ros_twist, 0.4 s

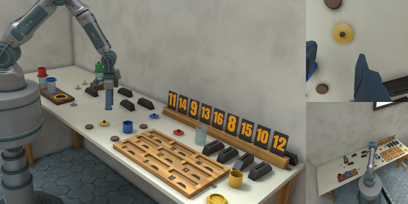R 471 -256 105, 2 4 -100, 56 82 4, 69. Base. Camera -262 -1631 740, 55 75 -37, 81 -58 3

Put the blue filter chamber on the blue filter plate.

twist: {linear: {x: 0.051, y: -0.232, z: -0.026}, angular: {x: -0.04, y: 0.02, z: -0.13}}
gripper: {position: 0.069}
cmd_vel: {linear: {x: 0.000, y: 0.000}, angular: {z: 0.000}}
